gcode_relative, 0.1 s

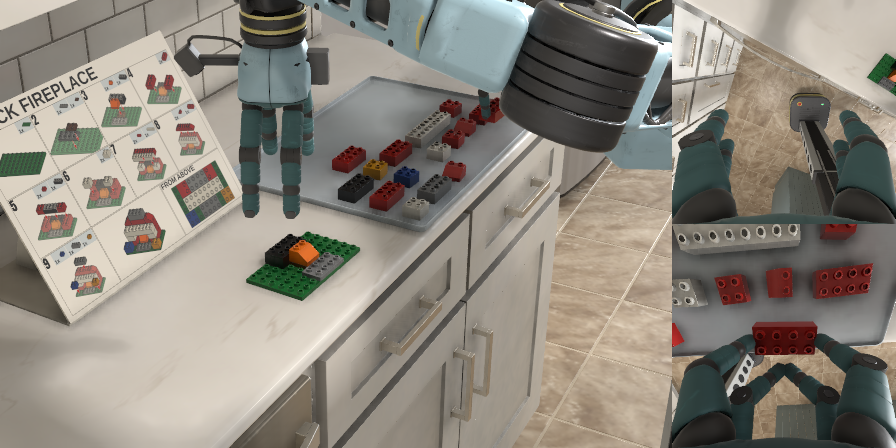R 173 -583 984, 0 -1 -100, -48 -88 1, 58, tips 18 -36 131, 19 38 131, -19 6 131, -19 -5 131. L 452 289 1274, 0 0 -100, 0 -100 0, 112, tips 19 66 131, 19 -66 131, -19 -66 131, -19 66 131. Base. Camera 315 1206 1726, 8 -87 -48, -100 -8 -1

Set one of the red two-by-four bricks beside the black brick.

T1 G91 G1 X15.4 Y21.9 Z3.0 A0.6 B-0.1 C-3.0 S43.2
